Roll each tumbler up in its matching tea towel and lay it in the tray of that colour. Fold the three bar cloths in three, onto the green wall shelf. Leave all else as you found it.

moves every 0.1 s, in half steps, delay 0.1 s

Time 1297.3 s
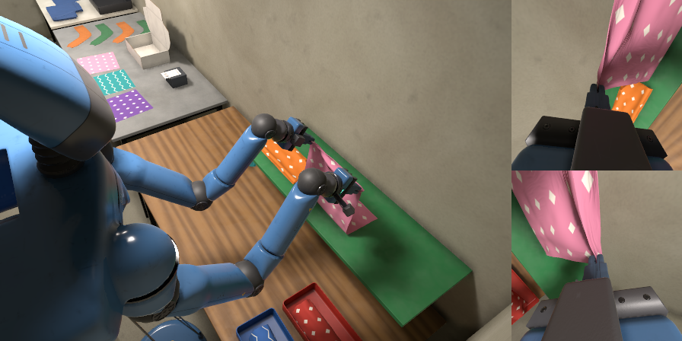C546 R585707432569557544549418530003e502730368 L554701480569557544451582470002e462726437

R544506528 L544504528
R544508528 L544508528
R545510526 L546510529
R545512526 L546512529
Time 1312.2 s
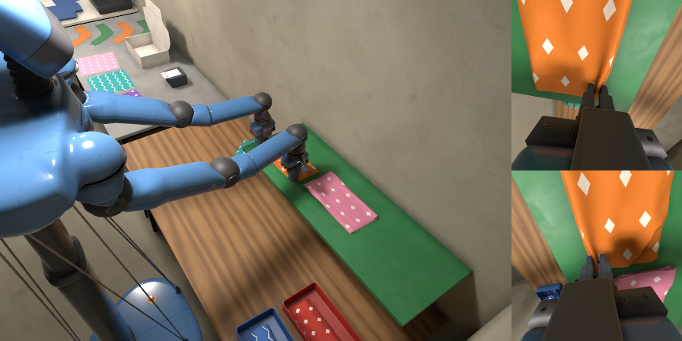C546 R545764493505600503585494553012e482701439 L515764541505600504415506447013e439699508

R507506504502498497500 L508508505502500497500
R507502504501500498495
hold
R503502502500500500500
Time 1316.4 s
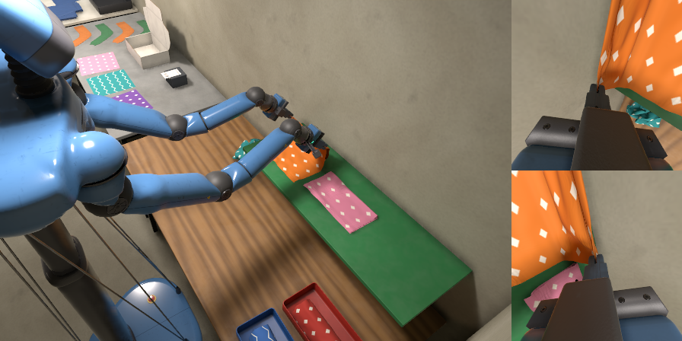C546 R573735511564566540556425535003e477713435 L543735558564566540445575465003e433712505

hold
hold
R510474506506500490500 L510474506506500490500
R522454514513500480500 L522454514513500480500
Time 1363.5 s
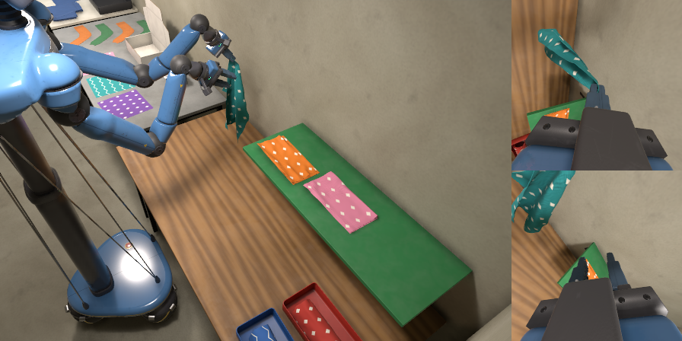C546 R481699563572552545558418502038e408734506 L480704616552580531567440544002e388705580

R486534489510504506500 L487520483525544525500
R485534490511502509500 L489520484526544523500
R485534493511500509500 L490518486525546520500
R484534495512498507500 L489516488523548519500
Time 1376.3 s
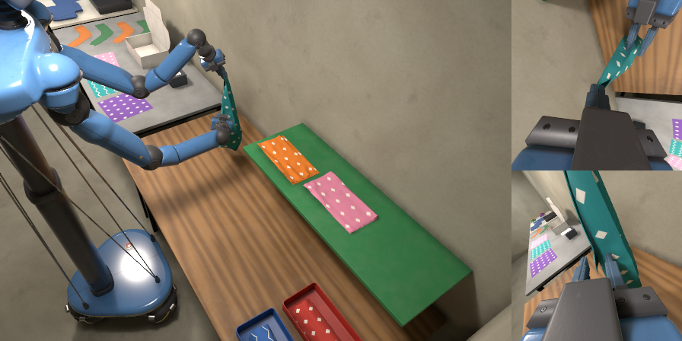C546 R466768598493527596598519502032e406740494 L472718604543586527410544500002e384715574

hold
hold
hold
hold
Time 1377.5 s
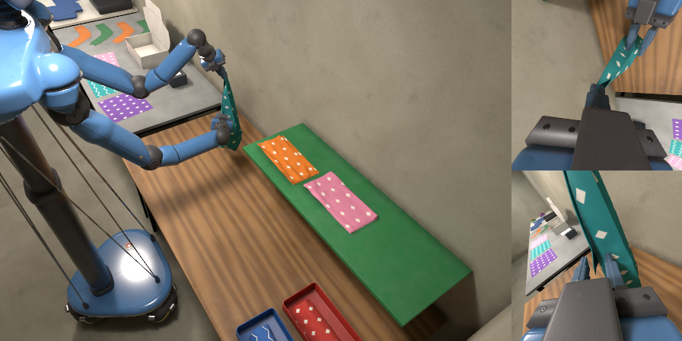C546 R466768598493527596598519502032e406740494 L472718604543586527410544500002e384715574

hold
hold
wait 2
R497498501500500500468
hold
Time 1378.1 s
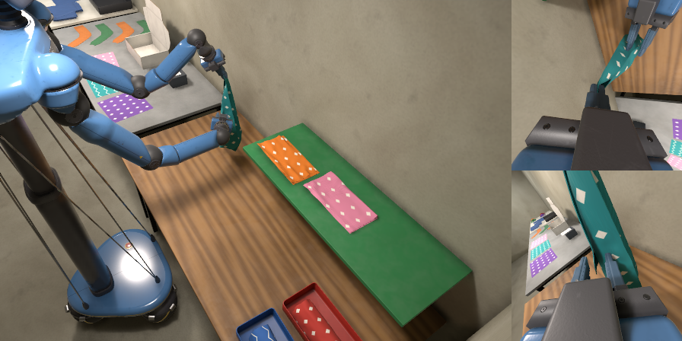C546 R466768598493527596598519502032e406740494 L472718604543586527410544500002e384715574

hold
hold
R498500499
hold
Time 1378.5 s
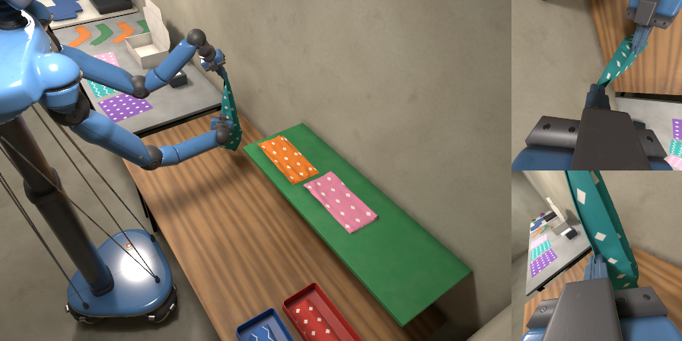C546 R466768598493527596598519502002e406741494 L472718604543586527410544500002e384715574

hold
hold
hold
hold
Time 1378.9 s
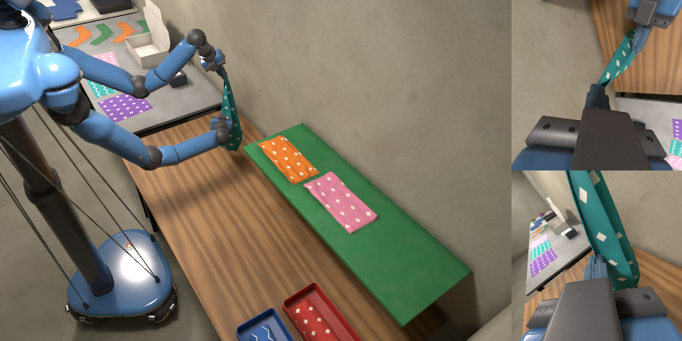C546 R466768598493527596598519502002e406741494 L472718604543586527410544500002e384715574

hold
hold
hold
hold
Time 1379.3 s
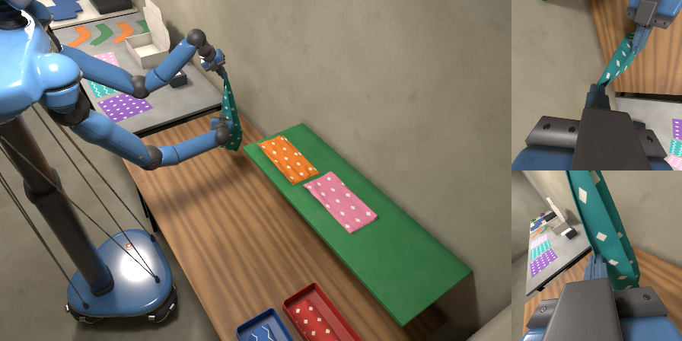C546 R466768598493527596598519502002e406741494 L472718604543586527410544500002e384715574

hold
hold
hold
hold
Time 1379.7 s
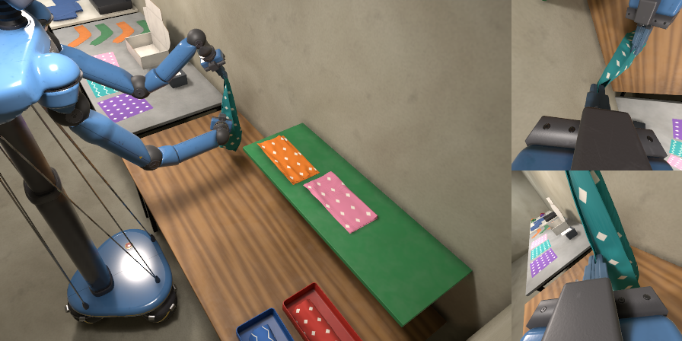C546 R466768598493527596598519502002e406741494 L472718604543586527410544500002e384715574

hold
hold
hold
R498498499498500499500 L498498499500498500500
R500496493498500496500 L497498501495490497500
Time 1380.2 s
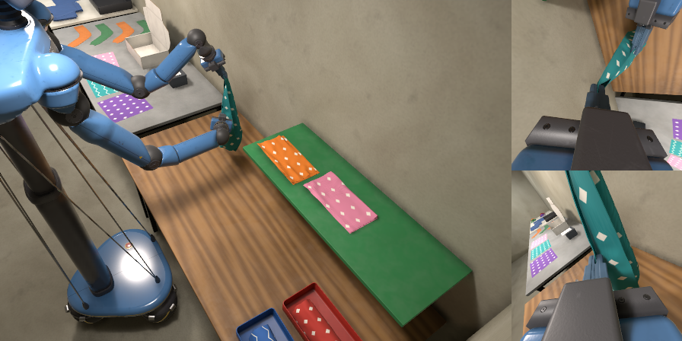C546 R466768598493527596598519502002e406741494 L472718604543586527410544499002e384715574

R499496483495502492500 L496498500491482492500
R500494474490502489500 L491498499487472487500
R499490468490500486500 L488496497482464484500
R500488467489500484500 L487496499480460483500
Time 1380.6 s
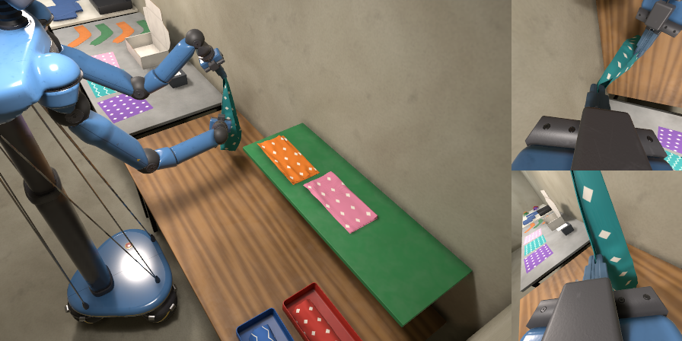C546 R466767594496532595599513500002e404743492 L470718604544585527416550481002e383716574

R499488468489502484500 L486496500480458483500
R498486470489502484500 L486496500480460483500
R498484470489500484500 L486496500480460483500
R498484470489500484500 L486496500480460483500
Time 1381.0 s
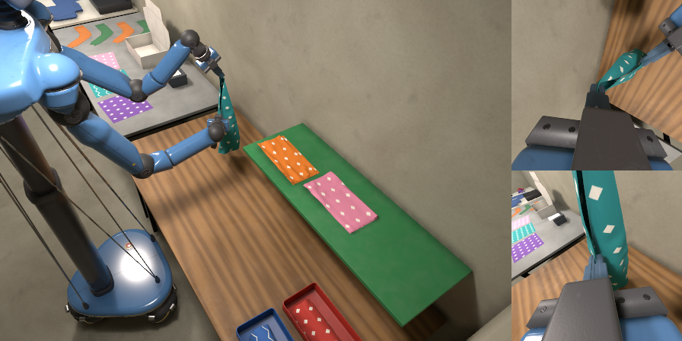C546 R465764587501541591600501499002e399746488 L467717604547584528434555449002e381719574

R496482472489502484500 L484498499480460483500
R495480473489502484500 L482498498480460483500
R497478475489500484500 L482496498479462480500
R497478475491500485500 L482496498479462480500
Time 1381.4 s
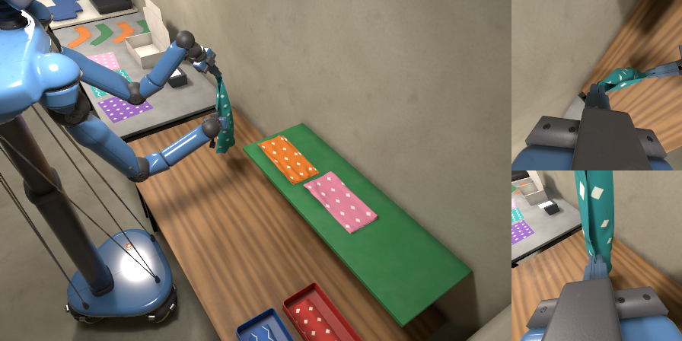C546 R465760580507548588599488498002e396748485 L464716604550581530460552424002e378722573

R496476476491502485500 L481496500478462479500
R498476477489502484500 L479496499479464477500
R497476479489500484500 L477496500479464477500
R495474478491500485500 L477496500479464477500
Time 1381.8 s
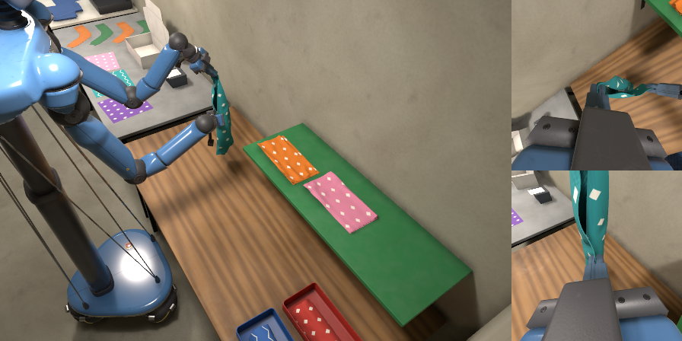C546 R464755575514553583597476499002e393749483 L460716603554578532492542410002e374727572

R495474478491502485500 L477496500479464477500
R497474479489502484500 L477496500479462477500
R497472479487500483500 L478496501478462479500
R497472479489500484500 L478496501475466480500
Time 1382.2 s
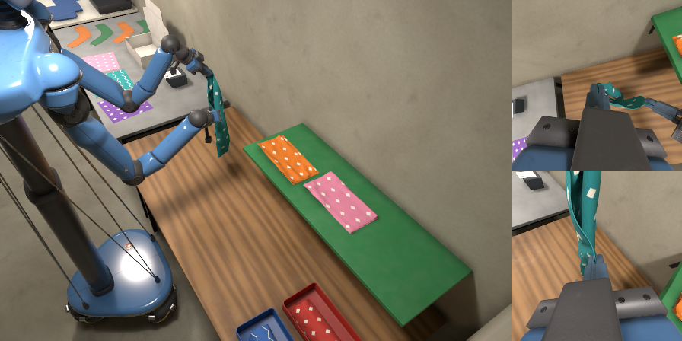C546 R463749570522558579593464500002e391749483 L455715603558573535525525406002e369731571

R497474482488502485500 L477496500473468479500
R497472482489502484500 L477496500471468479500
R497470482489500484500 L477494500469470478500
R497472482489500484500 L476494501469470478500
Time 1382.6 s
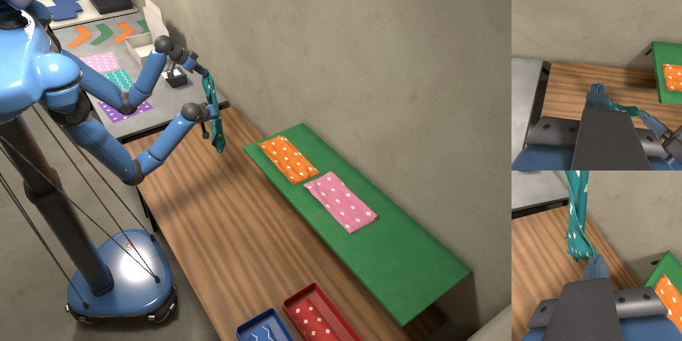C546 R463743566530561573588453503002e391750483 L450714603561571535549500413002e366734571

R497470482489502484500 L478494501468470480500
R496470483489502484500 L478494501468472480500
R498470485487502483500 L478494501468472480500
R497468486487502483500 L478494501469470478500
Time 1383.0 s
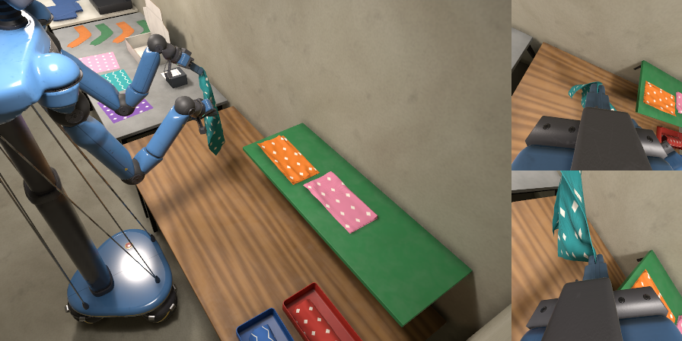C546 R462737562538563568582443507002e391749484 L445713604565569531565472429002e362737572

R497466486487500483500 L478496501469470478500
R496468488487500483500 L479498499465474480500
R497468489488502481500 L481496497462480481500
R496466491488502481500 L481498497460482482500
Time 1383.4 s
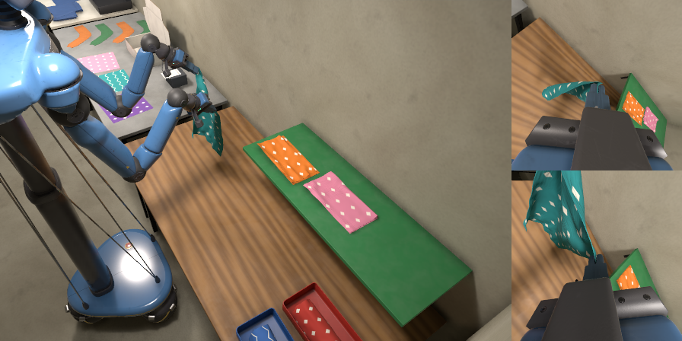C546 R462730559547564561574434512002e391749486 L440712603569567528570446454002e358739573

R496464491488502481500 L481500497460484482500
R498466492486502482500 L481498497460484482500
R497466493486500482500 L481496497458484481500
R498466492487500480500 L482496498458486481500
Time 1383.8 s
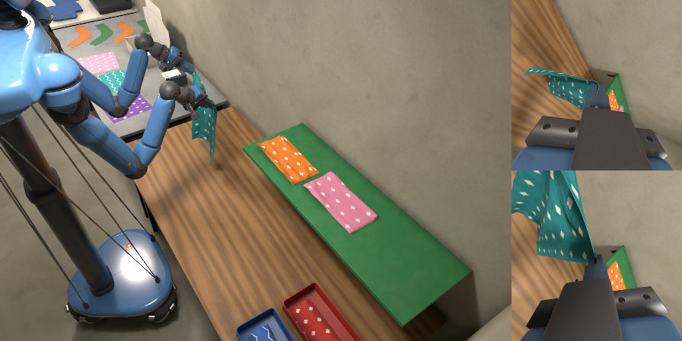C546 R461722557557562554564425518002e392748489 L436712603576563517565426483002e353742576

R498464492487502480500 L482498498460486482500
R497464493487502480500 L482496498460484482500
R499464494487502480500 L483496497460484482500
R499472494489502484500 L487496499469488485500
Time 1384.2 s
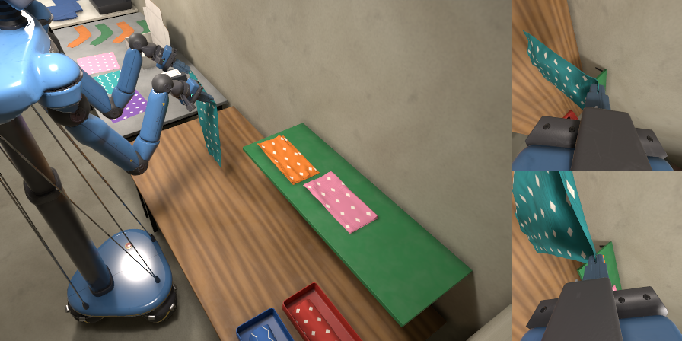C546 R461714555566558547552419526002e392747493 L432711602583556507554417515002e346745577

R499482497493500489500 L491498499479492489500
R501490498
R501496498 L500500500497498498500
hold
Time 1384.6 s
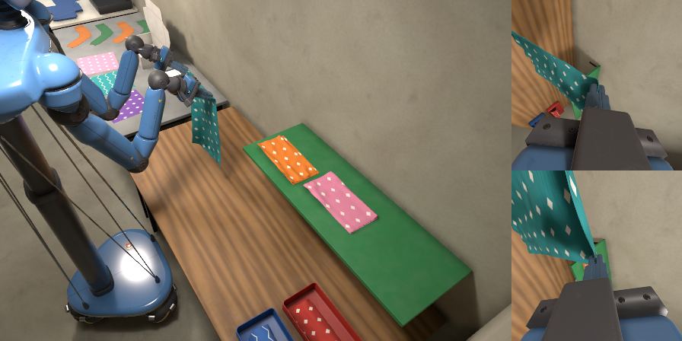C546 R460711555570555545547417529002e392746495 L430711602586551504548417529002e341747576

hold
hold
hold
hold
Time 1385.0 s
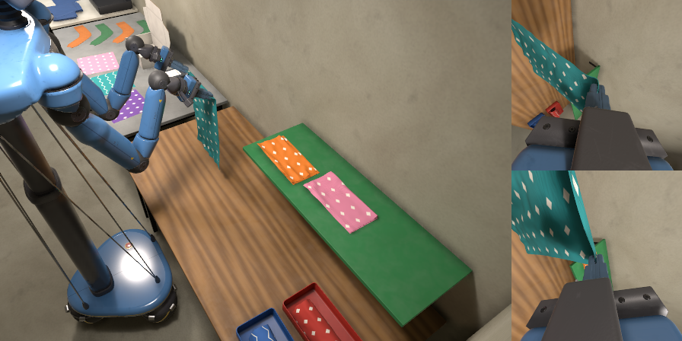C546 R461711555570555545547417529002e392746495 L431711602586551504547417530002e341747576

hold
hold
hold
hold
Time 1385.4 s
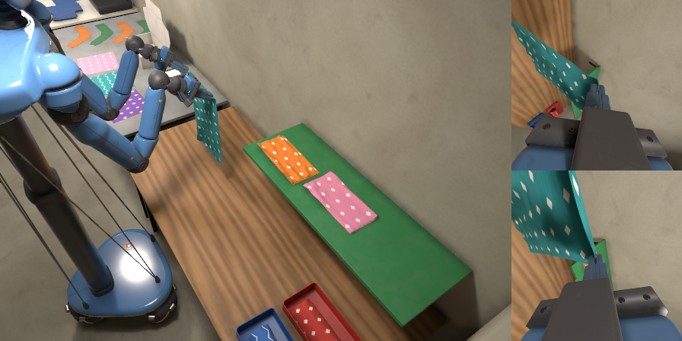C546 R461711555570555545547417529002e392746495 L431711602586551504547417530002e341747576

hold
hold
hold
hold
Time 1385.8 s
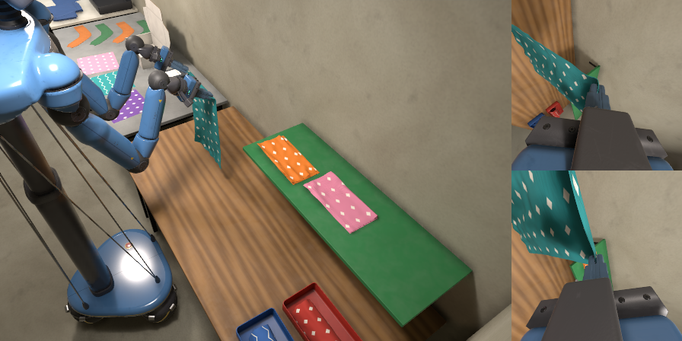C546 R461711555570555545547417529002e392746495 L431711602586551504547417530002e341747576

hold
hold
hold
hold
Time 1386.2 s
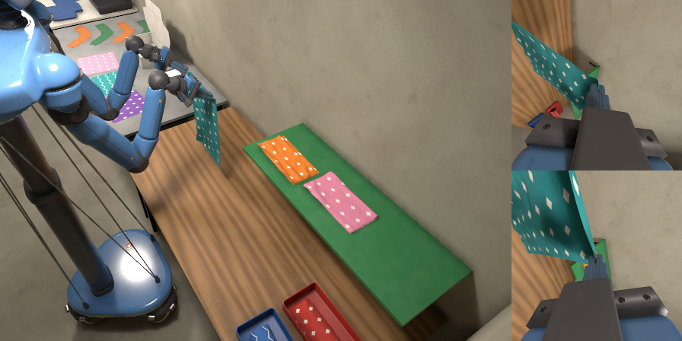C546 R461711555570555545547417529002e392746495 L431711602586551504547417530002e341747576

hold
hold
hold
hold
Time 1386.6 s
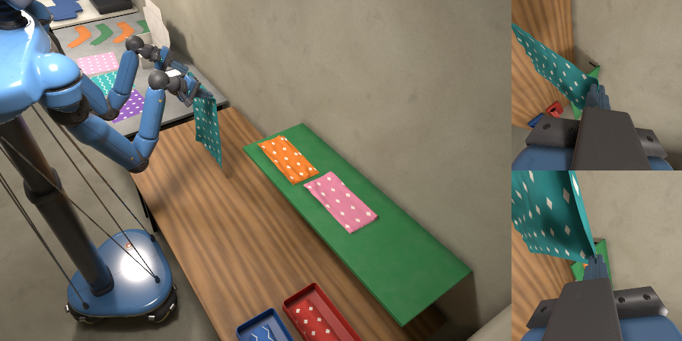C546 R461711555570555545547417529002e392746495 L431711602586551504547417530002e341747576

hold
B500499500
B500496500
B500491500
B500486500
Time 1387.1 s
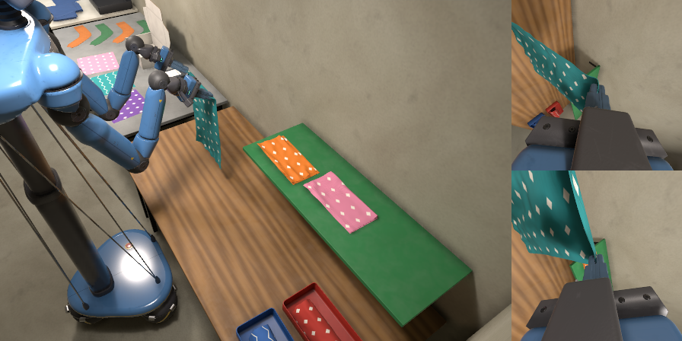C546 R461711554570555545547417529002e392746495 L431711602586551504547417530002e342747576

R503500495500500500500 B500481500
B500476499
B500472499
B500468500
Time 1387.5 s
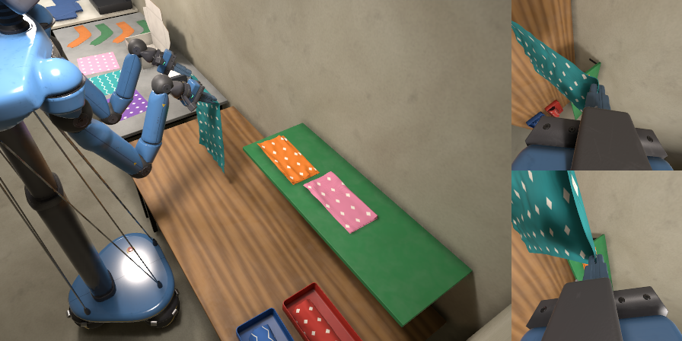C546 R466711546570555544547417529002e396746488 L436711594586551504547417530002e346747569

B500465500
B500461500
B500457499
B500453499
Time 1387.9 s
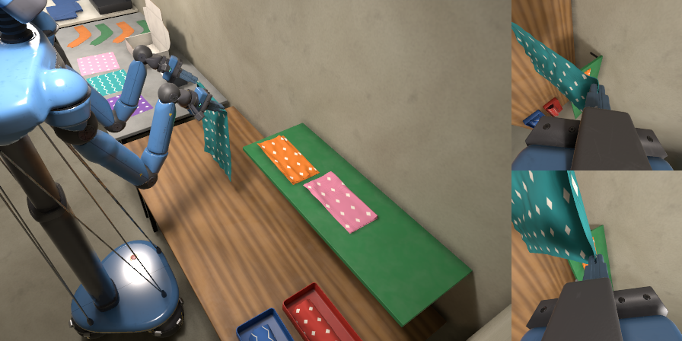C546 R474711533570555544547417529002e405746475 L444711580586551504547417530002e354747556

B500450499
B500448500
B500445499
B500442499
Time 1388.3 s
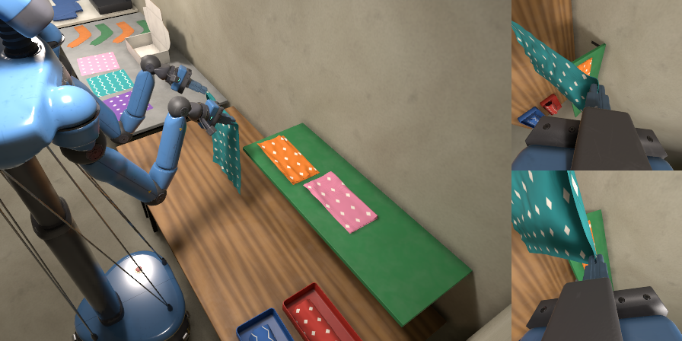C546 R487711513570555544547417529002e416746456 L457711560586551504548417529002e366747537

B500440499
B500439500
B500438499
B500437499
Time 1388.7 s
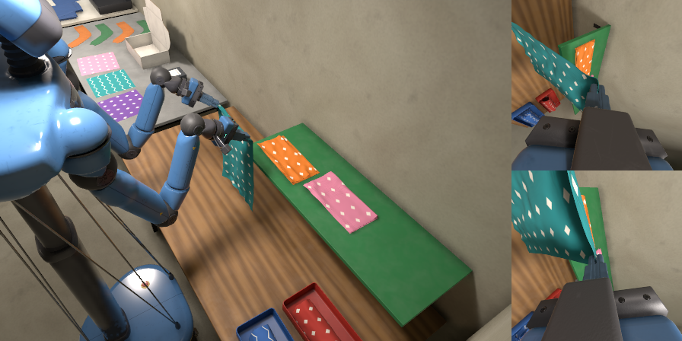C546 R501711490571555544547417529002e430746434 L471711537586551504548417529002e380747515

B500436499
B500436500
B500437499
B500437499
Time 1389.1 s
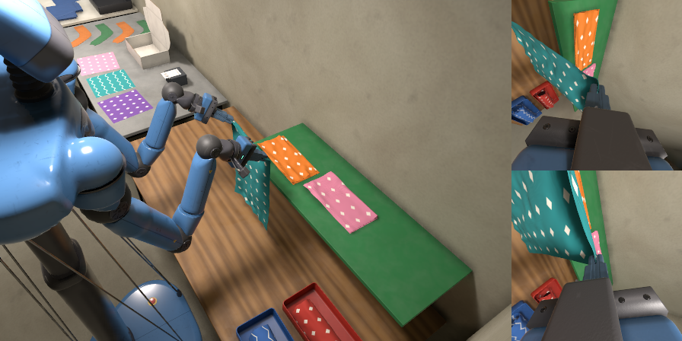C546 R516711465571555544547417529002e445746409 L486711513586551503548417529002e395747491

B500438499
B500439499
B500440499
B500442500
